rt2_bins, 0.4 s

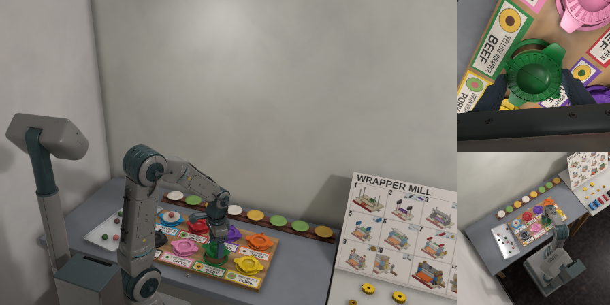R 354 -145 65, 0 0 -100, 76 65 0, 75. Base. Camera -743 -559 1071, 84 29 -46, 34 -94 3

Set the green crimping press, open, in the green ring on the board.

0 128 128 111 128 128 129 90 128 128 128
